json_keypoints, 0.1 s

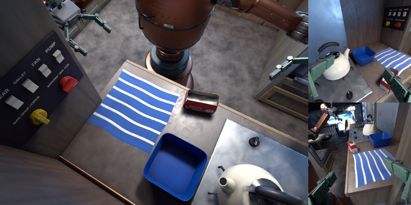R 504 -100 201, 5 91 -41, 99 -1 10, 138. L 447 561 294, 82 -43 -38, -54 -79 -30, 138. Camera 847 336 758, -36 -20 -91, -49 87 0
{"right": {"points": [497.6, -209.9, 249.6, 425.1, -99.7, 192.8, 582.2, -101.2, 209.1]}, "left": {"points": [348.2, 612.2, 339.9, 403.9, 499.0, 271.1, 489.7, 623.2, 317.7]}}

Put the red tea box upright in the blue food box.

{"left": {"points": [348.5, 612.5, 339.5, 414.5, 514.2, 276.3, 479.7, 608.5, 311.8]}}
